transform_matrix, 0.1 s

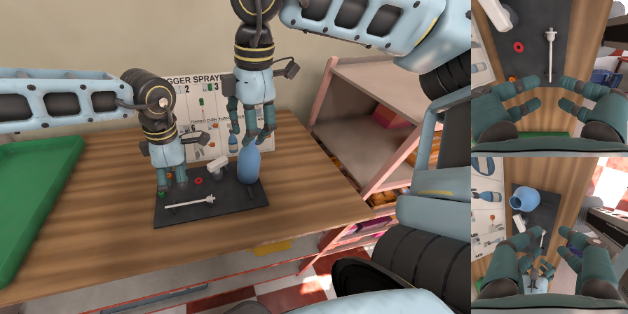R 392 -189 270, 0 0 -100, -100 0 0, 22, tips 19 -18 131, 19 21 132, -19 21 132, -19 -21 132. L 441 -24 145, 0 0 -100, -98 21 0, 22, tips 19 18 109, 19 -20 109, -19 -20 109, -19 20 109. Head -25 45. Camera 127 -35 503, 64 -30 -71, -42 -91 0
right matrix: -0.002 -1.000 0.004 0.392 -1.000 0.002 -0.003 -0.189 0.003 -0.004 -1.000 0.270; gripper: 0.022; thumb: 0.019 -0.018 0.131; index: 0.019 0.021 0.132; middle: -0.019 0.021 0.132; ring: -0.019 -0.021 0.132
left matrix: -0.212 -0.977 -0.001 0.441 -0.977 0.212 0.004 -0.024 -0.004 0.002 -1.000 0.145; gripper: 0.022; thumb: 0.019 0.018 0.109; index: 0.019 -0.020 0.109; middle: -0.019 -0.020 0.109; ring: -0.019 0.020 0.109
head: -0.435 0.788

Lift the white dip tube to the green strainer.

right matrix: -0.002 -1.000 0.003 0.392 -1.000 0.002 -0.003 -0.189 0.003 -0.003 -1.000 0.270; gripper: 0.007; thumb: 0.019 -0.010 0.128; index: 0.019 0.008 0.128; middle: -0.019 0.008 0.128; ring: -0.019 -0.008 0.128
left matrix: -0.210 -0.978 0.001 0.441 -0.978 0.210 0.001 -0.024 -0.001 -0.001 -1.000 0.084; gripper: 0.017; thumb: 0.019 0.017 0.109; index: 0.019 -0.017 0.109; middle: -0.019 -0.017 0.109; ring: -0.019 0.017 0.109
